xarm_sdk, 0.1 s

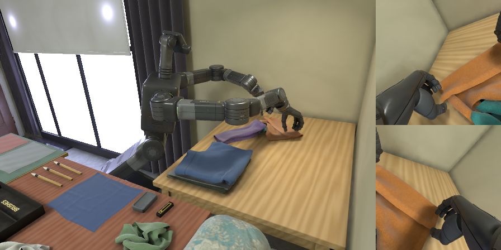R 686 -73 836, 2 1 -100, 95 30 2, 34, tips 15 22 124, 21 71 125, 4 71 125, -12 69 122, -28 69 110. L 618 142 844, 2 0 -100, -95 -31 -2, 35, tips 15 -21 125, 21 -71 125, 4 -72 125, -12 -69 122, -28 -72 109. Base. Camera 226 -1292 1413, -5 92 -40, 100 2 -7
right.set_servo_cartesian([685.8, -73.4, 836.2, 178.9, -0.2, 107.3])
right.set_gripper_position(297)
right.move_thumb(14.9, 22.3, 124.1)
right.move_index(21.1, 70.9, 125.0)
right.move_middle(3.8, 71.0, 124.8)
right.move_ring(-12.2, 68.7, 121.6)
right.move_little(-28.2, 69.3, 109.5)
left.set_servo_cartesian([618.1, 142.1, 844.1, -178.7, -0.2, -72.2])
left.set_gripper_position(314)
left.move_thumb(14.9, -21.0, 124.5)
left.move_index(20.8, -71.3, 125.3)
left.move_middle(3.7, -71.6, 125.1)
left.move_ring(-12.5, -69.4, 121.7)
left.move_little(-27.6, -72.5, 109.2)
base.move(0.0, 0.0, 0.0)

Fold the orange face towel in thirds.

right.set_servo_cartesian([689.1, -72.2, 852.0, 180.4, 0.0, 106.8])
right.set_gripper_position(318)
right.move_thumb(15.2, 20.5, 123.9)
right.move_index(21.3, 72.5, 125.1)
right.move_middle(3.9, 72.5, 124.9)
right.move_ring(-12.2, 71.7, 121.6)
right.move_little(-27.0, 74.4, 109.6)
left.set_servo_cartesian([622.2, 140.8, 857.9, -180.5, 0.0, -72.2])
left.set_gripper_position(311)
left.move_thumb(15.0, -21.2, 123.8)
left.move_index(21.8, -71.4, 125.2)
left.move_middle(4.7, -71.6, 125.1)
left.move_ring(-12.5, -72.4, 121.8)
left.move_little(-27.6, -74.2, 109.1)
base.move(0.1, -0.1, 0.0)
